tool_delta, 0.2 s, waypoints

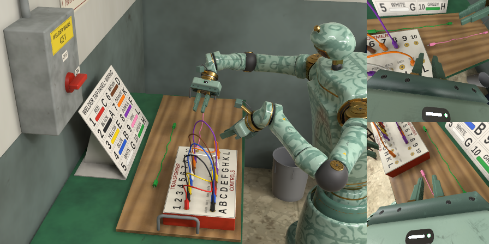R 70 844 1653, -30 69 -66, -92 -1 39, 22. L 161 845 1460, -63 62 46, 58 -2 81, 22. Base. Camera 993, 0 48 88, 100 -1 0

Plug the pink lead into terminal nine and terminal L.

R501499500500500500500 L500500499500500500500 B491468445
